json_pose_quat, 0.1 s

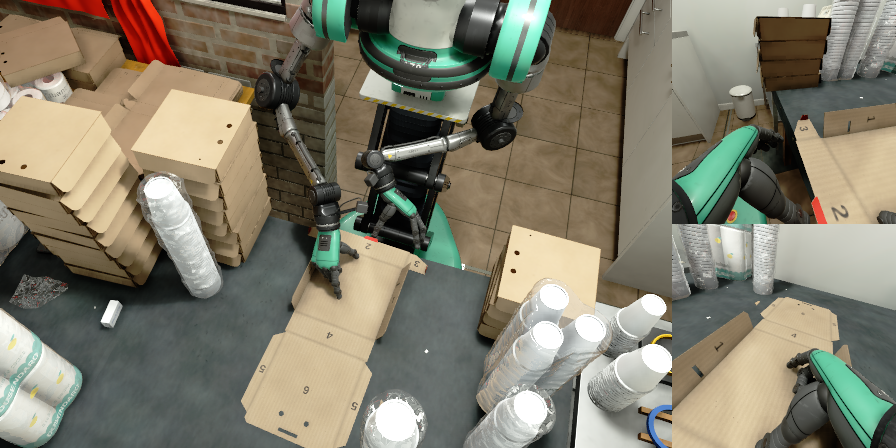R 462 -31 11, 2 43 -90, 100 -1 1, 76, tips 18 -17 121, 15 105 123, 7 44 74, -10 40 66, -22 39 59. L 305 54 -1, 58 4 -81, 8 -100 0, 96, tips 15 12 123, 21 -105 124, 4 -106 125, -13 -107 121, -29 -104 102. Base. Camera 1053 185 1192, -51 -21 -83, -35 94 -2
{"right": {"position": [0.462, -0.031, 0.011], "rotation": [0.150, -0.693, -0.687, -0.160], "gripper": 0.076, "thumb": [0.018, -0.017, 0.121], "index": [0.015, 0.105, 0.123], "middle": [0.007, 0.044, 0.074], "ring": [-0.010, 0.040, 0.066], "little": [-0.022, 0.039, 0.059]}, "left": {"position": [0.305, 0.054, -0.001], "rotation": [0.010, -0.951, -0.036, -0.308], "gripper": 0.096, "thumb": [0.015, 0.012, 0.123], "index": [0.021, -0.105, 0.124], "middle": [0.004, -0.106, 0.125], "ring": [-0.013, -0.107, 0.121], "little": [-0.029, -0.104, 0.102]}, "base": [0.000, 0.000, 0.000]}

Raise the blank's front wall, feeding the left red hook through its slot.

{"right": {"position": [0.459, -0.031, -0.008], "rotation": [0.149, -0.696, -0.685, -0.151], "gripper": 0.061, "thumb": [0.012, -0.007, 0.123], "index": [0.014, 0.091, 0.127], "ring": [-0.010, 0.040, 0.065], "little": [-0.021, 0.039, 0.059]}, "left": {"position": [0.319, 0.052, -0.012], "rotation": [0.016, -0.946, -0.048, -0.319], "thumb": [0.016, 0.012, 0.123], "ring": [-0.012, -0.107, 0.122]}, "base": [0.000, 0.000, -0.001]}
